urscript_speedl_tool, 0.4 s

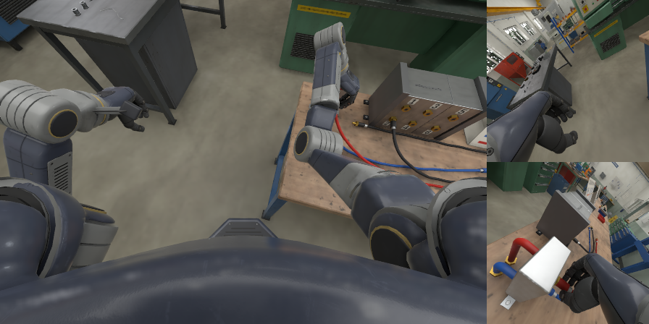R 348 530 491, -1 100 -3, 98 1 -21, 15, tips 15 32 124, 21 63 125, 4 62 125, -12 61 121, -28 61 109. L -269 398 297, 0 100 9, 2 9 -100, 25, tips 15 -27 124, 21 -67 125, 5 -67 125, -12 -68 121, -27 -70 109. Base. Head 0 66. Camera 1521, 0 91 41, 100 0 0

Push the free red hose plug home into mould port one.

speedl(in_tool([-0.036, -0.001, -0.093, -0.03, 0.00, -0.13]), a=5) # right
rq_move(182) # right
set_thumb([-0.001, -0.006, -0.001]) # right
set_index([0.001, 0.006, -0.002]) # right
set_middle([0.003, 0.002, 0.002]) # right
set_ring([0.000, 0.007, 0.000]) # right
set_little([0.000, 0.005, 0.000]) # right
speedl(in_tool([0.219, -0.039, -0.024, -0.43, 0.01, -0.19]), a=5) # left
rq_move(187) # left
set_thumb([0.000, 0.000, 0.000]) # left
set_index([0.000, 0.000, 0.000]) # left
set_middle([0.000, 0.000, 0.000]) # left
set_ring([0.000, 0.000, 0.000]) # left
set_little([0.000, 0.000, 0.000]) # left
set_base([0.000, 0.000, 0.000])
set_head([0.00, 0.00])
